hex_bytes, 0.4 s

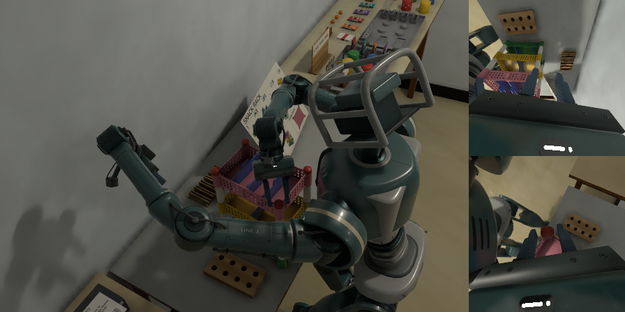R 26 947 774, 7 85 -52, -99 1 -13, 40. L -312 873 827, 29 93 24, -64 0 77, 34. Base. Camera 1291, -7 70 71, 99 10 0

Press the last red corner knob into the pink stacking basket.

8DC6335368008008005D9800800800800800800B15800800800
